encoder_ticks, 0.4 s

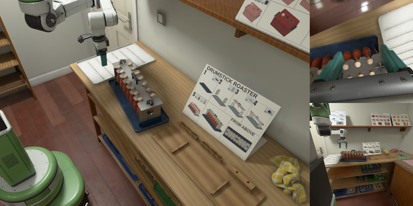R joints -26 88 91 139 -89 -97 -100, 530 -142 1161, 2 10 -99, 23 97 10, 84. Torso joints 594. Base. Camera 31 -1208 1905, 46 57 -68, 78 -63 0
1754,3045,3086,3631,1040,948,911,84,594,0,0,2048

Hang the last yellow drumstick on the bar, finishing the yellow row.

done
